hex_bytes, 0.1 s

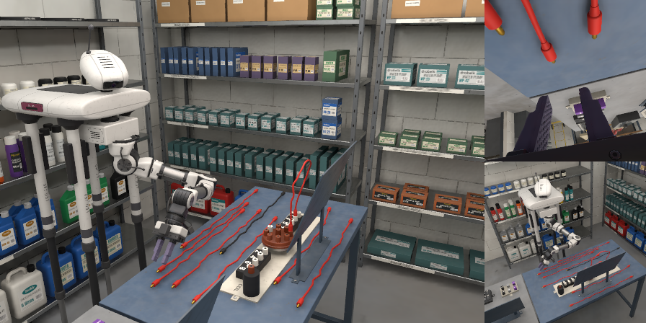R -287 739 1193, -31 74 -60, 87 -3 -49, 32. Base. Camera 835, 0 31 95, 100 1 0

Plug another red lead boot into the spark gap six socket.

8897E985D8047E47E8B49800800800
